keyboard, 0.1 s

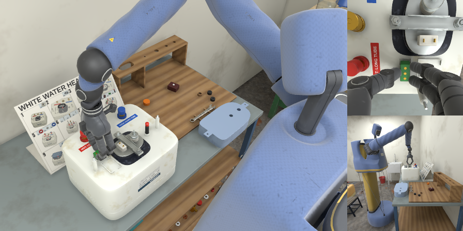R -194 875 716, 2 100 -1, 70 -2 -72, 14, tips 0 -19 176, 15 18 178, -15 18 178. Base. Camera 1113, 5 70 71, 100 -7 0

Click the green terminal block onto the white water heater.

> f1 x14
